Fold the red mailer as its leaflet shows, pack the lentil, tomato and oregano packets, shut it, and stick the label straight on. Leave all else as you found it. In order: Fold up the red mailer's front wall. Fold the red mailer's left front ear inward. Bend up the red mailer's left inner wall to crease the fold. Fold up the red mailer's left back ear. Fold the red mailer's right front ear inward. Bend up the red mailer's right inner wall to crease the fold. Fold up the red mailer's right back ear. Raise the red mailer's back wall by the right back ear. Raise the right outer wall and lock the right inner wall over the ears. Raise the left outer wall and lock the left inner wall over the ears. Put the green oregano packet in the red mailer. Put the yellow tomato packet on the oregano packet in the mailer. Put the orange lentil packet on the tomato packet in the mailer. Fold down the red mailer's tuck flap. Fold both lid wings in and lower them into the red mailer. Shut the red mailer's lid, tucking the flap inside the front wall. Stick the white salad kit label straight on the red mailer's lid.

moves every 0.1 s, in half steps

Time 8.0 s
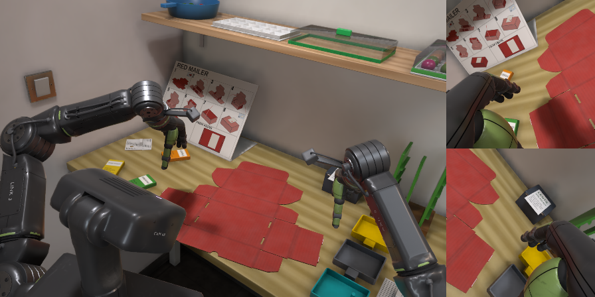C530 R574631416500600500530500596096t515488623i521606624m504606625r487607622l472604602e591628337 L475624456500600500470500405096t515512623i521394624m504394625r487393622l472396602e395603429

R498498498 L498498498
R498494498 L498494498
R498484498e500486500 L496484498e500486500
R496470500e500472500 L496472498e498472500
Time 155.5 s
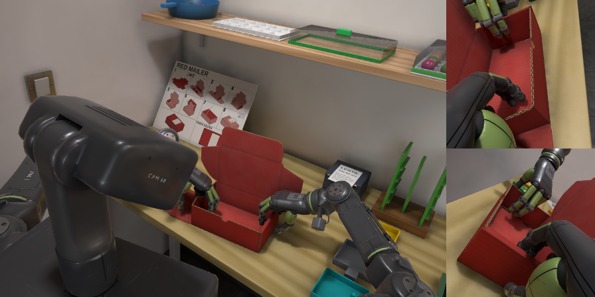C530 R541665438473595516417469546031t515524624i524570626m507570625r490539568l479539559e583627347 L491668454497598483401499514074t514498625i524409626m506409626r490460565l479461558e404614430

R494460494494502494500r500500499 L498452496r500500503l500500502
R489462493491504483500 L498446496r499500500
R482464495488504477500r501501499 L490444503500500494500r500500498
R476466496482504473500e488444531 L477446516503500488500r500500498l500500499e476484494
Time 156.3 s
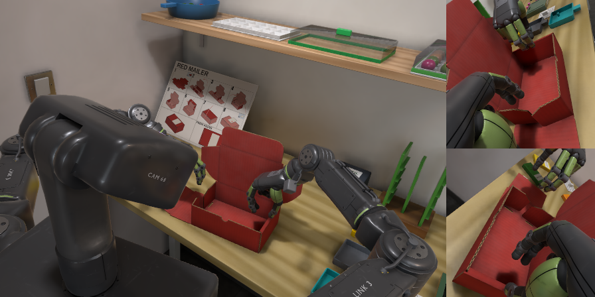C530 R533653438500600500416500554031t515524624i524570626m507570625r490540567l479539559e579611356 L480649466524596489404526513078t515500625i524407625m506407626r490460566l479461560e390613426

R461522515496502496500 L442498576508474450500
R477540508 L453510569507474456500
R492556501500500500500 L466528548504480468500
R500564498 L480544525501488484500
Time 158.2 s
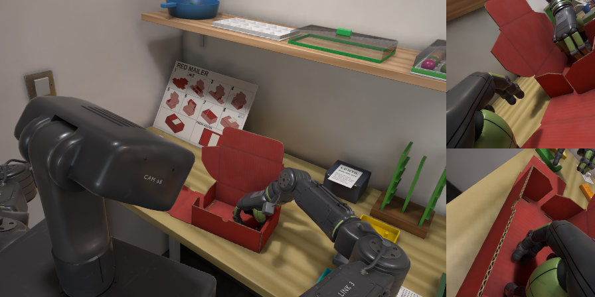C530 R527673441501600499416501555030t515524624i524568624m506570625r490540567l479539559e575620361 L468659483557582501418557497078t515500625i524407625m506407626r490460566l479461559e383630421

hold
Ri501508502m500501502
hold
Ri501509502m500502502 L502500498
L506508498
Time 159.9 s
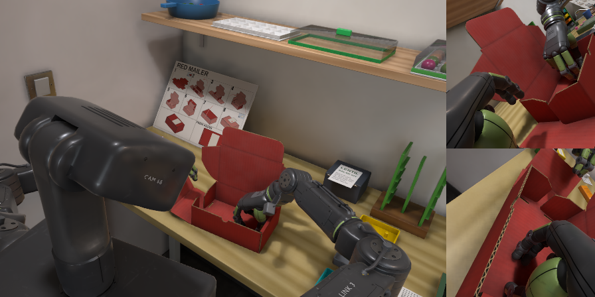C530 R527673441500600500416500555030t515524624i524569625m506570626r490540567l479539559e575620360 L479655469559580503420559495078t514500624i524407625m506407626r490460566l479461559e377631418

Ri500512501 L520460469502486494500
L526464470503476492500
L530468472501470490500
L526480480500476494500t504498500
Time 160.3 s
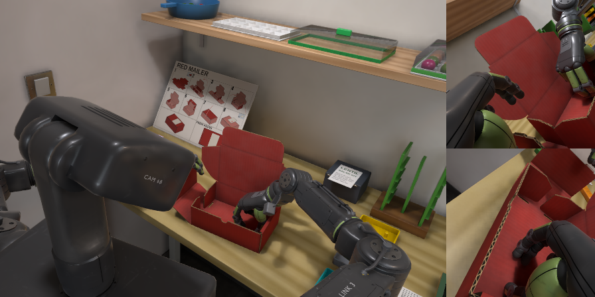C530 R527673441500600500416500555033t515524624i524572625m507570625r490540567l479539559e575620360 L484648463562577515425564482078t513500624i524407625m506407626r490460566l479461559e371626416

Ri500509502m500503501 L519490487500482496500
Rt499500500 L521496490500484498500t505499500
Ri500508502 L517500489500484498500t505500501
Re496506504 L521498488500486496500t506500501e517408517
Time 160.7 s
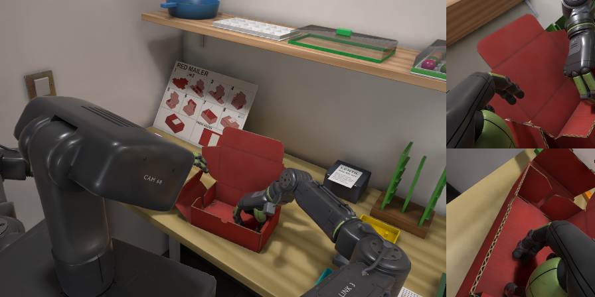C530 R527673441500600500416500555033t515523624i524572626m507571626r490540567l479539559e575620360 L487647462562575523429566475076t513498624i524407625m506407626r490460566l479461559e371615417

Ri500508501 L519500487498486496500t506501501e529400516
L515502493498480498500t507502500e545392516
Ri500507501m500501501 L517506493500470500500e557398514
L516508495502466502500t507504500
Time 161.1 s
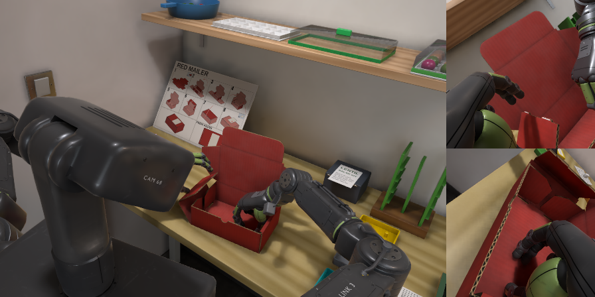C530 R527673441500600500416500555033t515523624i524572626m506571626r490540567l479539559e575620360 L490646460559574533436567463074t514496625i524407625m506407626r490460566l479461559e380593420

L510512497500474504500
Ri500506501 L504510498500486502500t506505500e523492508
Lt505506499e506504504
hold
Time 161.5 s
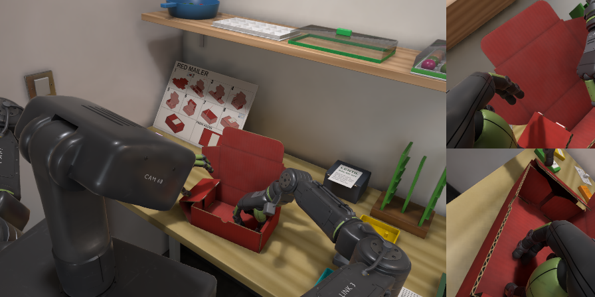C530 R527673441500600500416500555033t515523624i524571626m506570626r490540567l479539559e575620360 L491647460555574538439567457076t517498625i524407625m506407626r490460566l479461559e385588422

Ri501505501m500501500 L502504500
Rm500501500 Lt503505500
hold
hold
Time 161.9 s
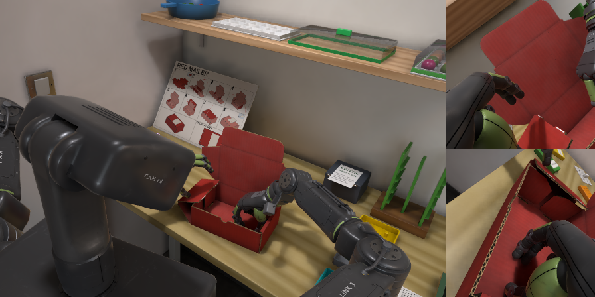C530 R527673441500600500416500555033t515523624i524571625m506571625r490540567l479539559e575620360 L491647460555575538439567457079t517501625i524407625m506407626r490460566l479461559e385588422

R504524494i500505501 L494502502500494500500t499489500i500511500m501510499
R504524494496500494500t501500500i500504501 L486502505498490500500i500513500m501511500
Rm499500500 L479502510494490496500t499489500i500512500m500512500
L475500516489494489500t500489500i500506500m500510500
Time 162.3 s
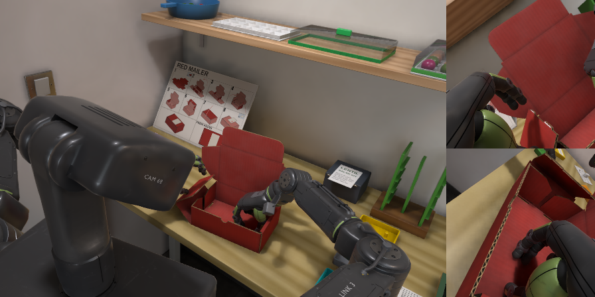C530 R527673441500600500416500555033t515523624i524571625m506571625r490540567l479539559e575620360 L487648461554575539443567452056t515491624i524420625m506419626r490460566l479461559e384588421

L473502518483500483500t500490500i500505500m500505500
Ri500503501 L470502522481502481500t500501500i500501500m500501500
L460502527481496481500t501491499i500507500m500506499r500500499l500500499
Rm501499500 L450500528485488481500t502476495i499515498m499515496r500500497l500500497
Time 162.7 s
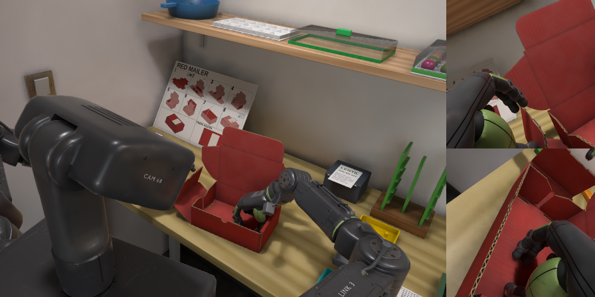C530 R527673441500600500416500555032t515523624i524571625m506570625r490540567l479539559e575620360 L481648466563572530452567443047t514485624i524423625m506423625r490460566l478461559e374597418

L448506526487482481500t504460488i498522495m499521493l501500497
Rt499500500i500503501 L452516524489480483500t500504501i500497500m500496501r500500501l501500501
L458530521493480485500l500500502e477544486
L465542517495482488500e483546491
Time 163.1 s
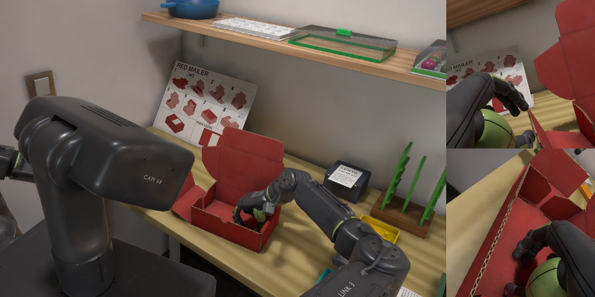C530 R527673441500600500416500555032t515523624i524571625m506569625r490540567l479539559e575620360 L469653472568565535471567431033t515476624i523428625m506427625r490460566l479461559e366605414

L473538512497486490500t500511501l500500501
Rm500501500 L483524509498490494500t500503500
Ri500502501 L494512504
hold
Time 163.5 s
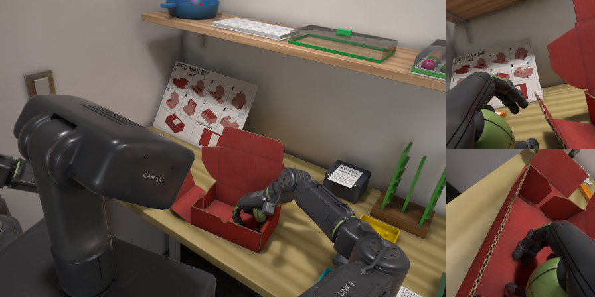C530 R527673441500600500416500555032t515523624i524570625m506570625r490540567l479539559e575620360 L466657474568563538478567429042t515482624i523425625m506425625r490460566l479461559e365610413

Rt500501500i500502502 L502498498500500500500
hold
L502500498
L508506497500498500500
L517514493
Ri499503500 L527524488500496500500
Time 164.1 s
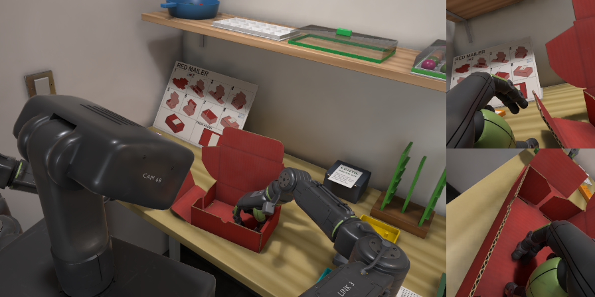C530 R526673442500600500416500555031t515524624i524569626m506570625r490540567l479539559e575620360 L467659473568563538479567429042t515482624i523425625m506425625r490460566l479461559e367611414

L531528484
L536524481500498500500
L533514483
Ri500503501 L531498484500502502500
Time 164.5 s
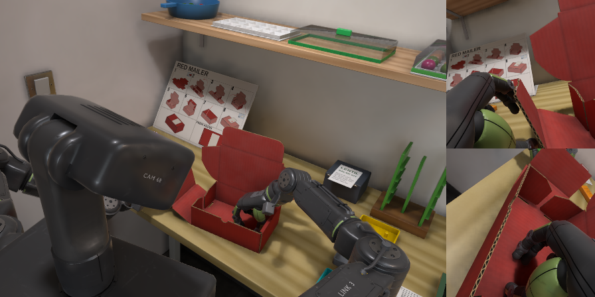C530 R526673441500600500416500555031t515524624i523570625m506570625r490540567l479539559e575620360 L474664469567562540480567428042t515482624i523425625m506425625r490460566l479461559e373613418

Rt500499500 L529484486502508504500
L529474488505516510500
L531470488507522517500
L535472491510530521500i501500501
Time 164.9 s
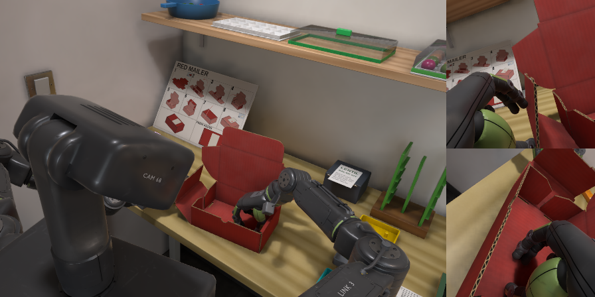C530 R526673441500600500416501555032t515523624i523570625m506570625r490540567l479539559e575620360 L479660467567566535469567433042t515482624i523425625m506425625r490460566l479461559e374610419

L537476491514536523500
L537480489516540521500
L535482487517542519500i501499500
L525488492513532513500e502514502
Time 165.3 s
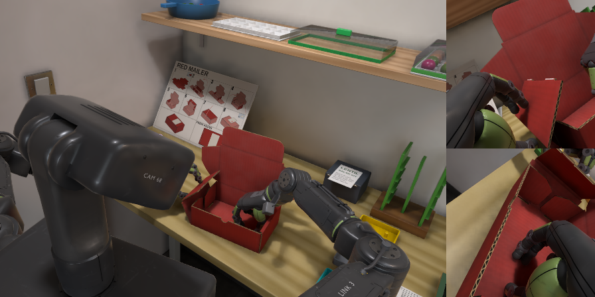C530 R526673441500600500416500555032t515523624i523570625m506570625r490540567l479539559e575620360 L487655464564573524441567454042t515482624i524425626m506425625r490460566l479461559e376607420

L514494495507520509500
Ri500502501 L512498495504516504500
L510498499504512504500e496528498
L508498501504512504500i500500499e513482509
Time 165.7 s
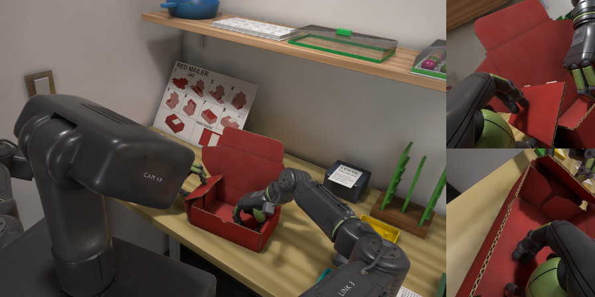C530 R526673441500600500416500555032t515523624i524570625m506570625r490540567l479539559e575620360 L489655463564575519433566465042t515482624i525424626m506425625r490460566l479461559e376613420

Rt500501500 L512494497506514504500i499501499e527444514
Ri501503501 L512496495506518506500e533436515
L519496493505526510500e553426518
L525494494507538515500e571422520
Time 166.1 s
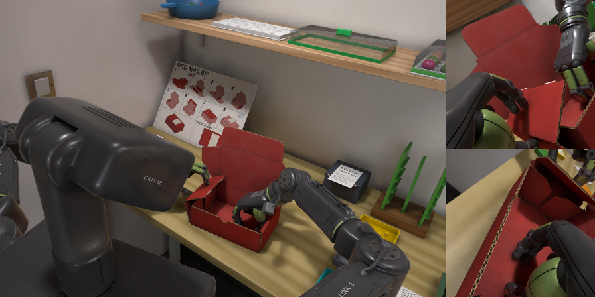C530 R527673441500600500416500555032t515524624i524570625m506570625r490540567l479539559e575620360 L491654463563576515428564476042t515482624i524425625m506425625r490460566l479461559e383600423

Ri500502501 L527494492506546521500e585430519
L525498492502548526500e591446515
L523502492502546532500i500500501e591460511
L521506494503542536500e588476509
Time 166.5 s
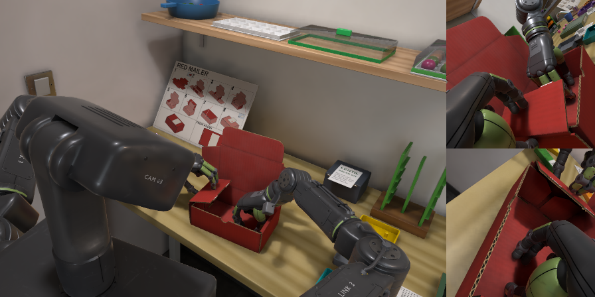C530 R527673442500600500416500555031t515524624i524570625m506570625r490540567l479539559e575620360 L496654460549587496413549509042t515482624i523425625m506425625r490460566l479461559e402588426

L521510494505538540500e584488507
L521514494509534545500e582496504
Rt501499500 L519520493512526549500e580494498
Ri499502501 L519524493516518549500e581490492
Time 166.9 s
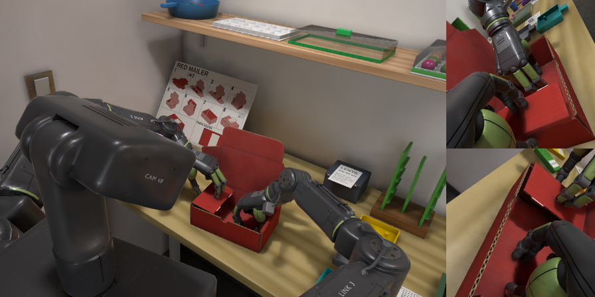C530 R527673442500600500416500555031t515524624i524570625m506570625r490540567l479539559e575620360 L499658459517598494408518534042t515482624i523425626m506425625r490460566l479461559e420585427

L517522493515512543500e567496491
L512516495511506533500e553498492
L508510499509504519500e531500494
Ri500501501
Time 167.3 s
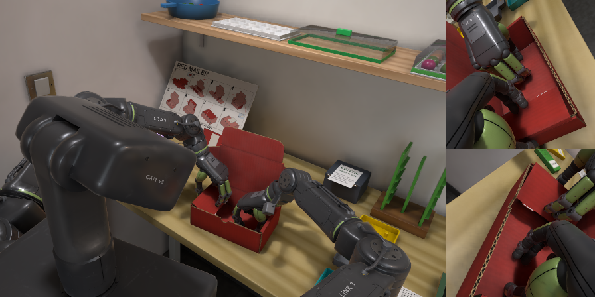C530 R527673441500600500416500555033t516523624i524571625m506570625r490540567l479539559e575620360 L500661458492600503409491540044t515484625i523425626m506425625r490460566l479461559e431584425

Rt499501500 Lt500497500
Lt500496500
Ri500501501 Lt500498500i500502500
L500502498t500499500i500506500
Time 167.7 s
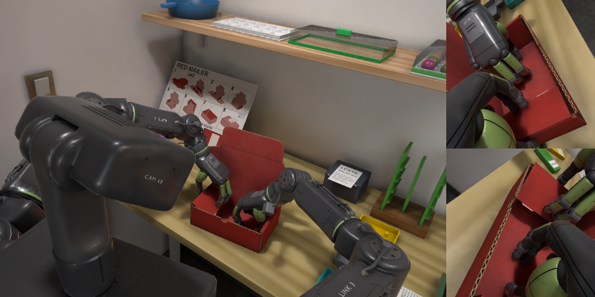C530 R527673441500600500416500555031t515524624i524570625m506570625r490540567l479539559e575620360 L500661459492600504409491540043t515484625i523426626m506425625r490460566l479461559e431584425

L500502500
L498504502498500498500i500506500e490514505
L494504502t500491499i500504499m500504499e483518509
L492504503498500496500t500490499r500500498l500500499e483516509
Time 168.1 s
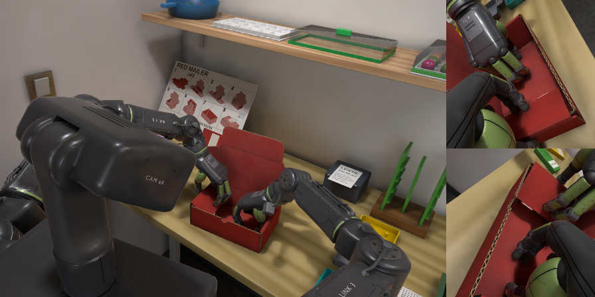C530 R527673441500600500416500555031t515524624i524570626m506570625r490540567l479539559e575620360 L499662459493600503409493541039t515483625i524430626m506426625r490460566l479461559e429586426

L492504503498502496500t501489498i500503499m500504499l500500498e485514507
Ri500501501 L492506503498502496500t501491499i500505499m500503500e485516507
L494506504498500496500t501492499i499506499m500504500r500499498e485518507
L494504502498500496500t500492499i499507499m500505499l500500499e485520509
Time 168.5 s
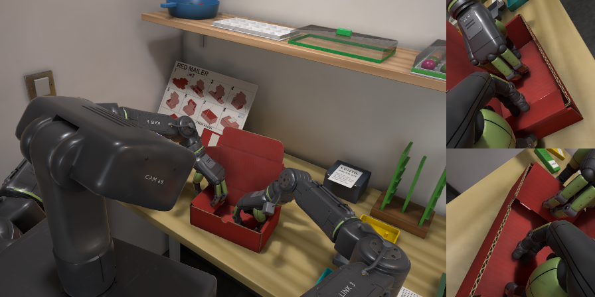C530 R527673441500600500416500555031t515524624i524570626m506570625r490540567l479539559e575620360 L498663460497600501409496541030t516476624i524433625m506430625r490459563l478461558e425589427

L492504501t500491499i499508499m500506499r500499498
L492506503498502498500t500491498i499508498m500506498l501499499
L494504504498502496500t501491498i499509498m500506499l501499499e488518505
Ri499500500 L494502504t501491498i499510497m500506499r500500499e486518505
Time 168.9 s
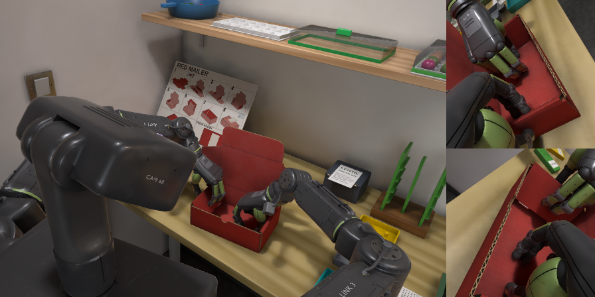C530 R527673441500600500416500555032t515524624i524570626m506570625r490540567l479539559e575620360 L497664460499600500409499542019t515469623i523436625m506434624r490459562l479460556e423592428

Lt501492498i499510497l500500499e492512503
Lt501491498i499511497m499507498
L496498502t501490497i499512496m499508497r500500499l500500499
Rt501499500 Lt501488497i498513497m499509497e494508502
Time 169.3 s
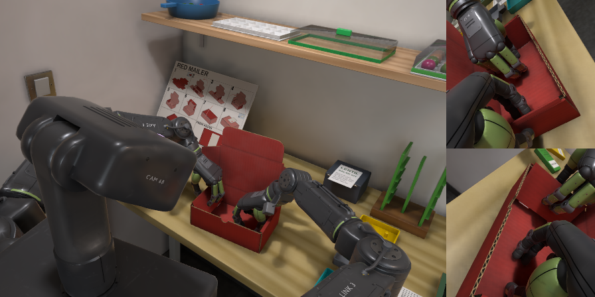C530 R527673441500600500416500555032t515524624i524571625m506570625r490540567l479539559e575620360 L497664460499600500409499542017t516468623i524437625m506435624r490459561l479460555e422594429

Lt501487496i498513496
L496496502t501486496i498513496m500510496l500500499
Lt501485495i498514495m500511496r500500499
Ri500499500 L498496502t501483495i498516495
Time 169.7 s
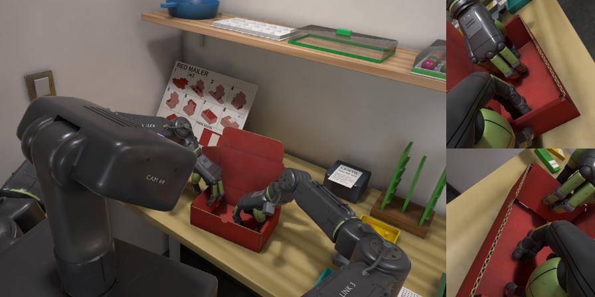C530 R527673441500600500416500555032t515524624i524571625m506570625r490540567l479539559e575620360 L497664460499600500409499542015t515467623i524438625m506436624r490459560l478460554e421595429

L498494502t501482494m499512495
Ri500498501m500499501
Rt500501500i500500501m500499500 Lt502480493i497517493m499513494r499499499
Rt500507499i499497500m500497499r500500498l500500499
